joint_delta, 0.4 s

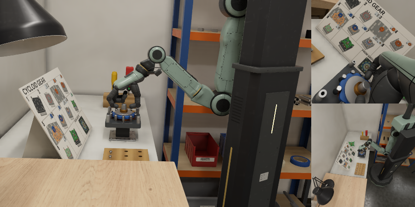R joints -59 -4 133 8 -92 -11, 257 383 120, 1 2 -100, 30 95 2, 27, tips 22 24 128, 22 88 130, 8 53 90, -14 48 79. Torso joints 635. Base. Camera -864 949 487, 81 -52 -26, -52 -85 7

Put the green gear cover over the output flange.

R500547545501408513499t500500500i500500500m500499500r500500501 B500500500
